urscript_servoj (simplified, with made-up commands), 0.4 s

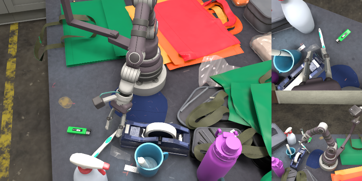R joints -26 22 -5 124 10 11 -157, 285 65 108, 43 -4 -90, -9 -100 0, 27. Camera 562 309 777, -51 -32 -80, -53 85 0
servoj([-0.4556, 0.3760, -0.0870, 2.1661, 0.1694, 0.1966, -2.7358])
rq_move(179)

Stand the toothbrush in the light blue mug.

servoj([-0.2930, 0.5709, -0.1366, 2.0297, -0.0143, 0.3371, -2.8375])
